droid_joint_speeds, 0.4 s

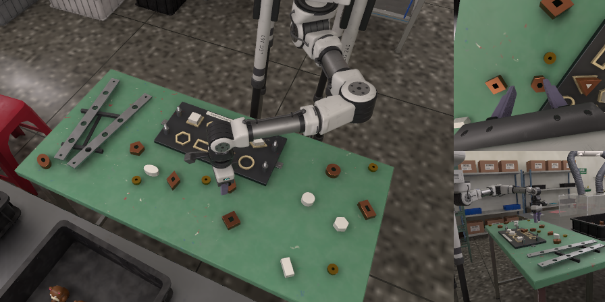R joints -26 97 95 98 -96 -84 -7, 726 -201 82, 0 0 -100, -90 -43 0, 56. Torso joints 616. Base. Camera 1272 -89 1023, -57 -10 -81, -18 98 0

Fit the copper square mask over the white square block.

[0.04, -0.09, 0.08, -0.56, 0.04, 0.02, 0.10, 0.49, 0.000, 0.000, 0.000, 0.000]
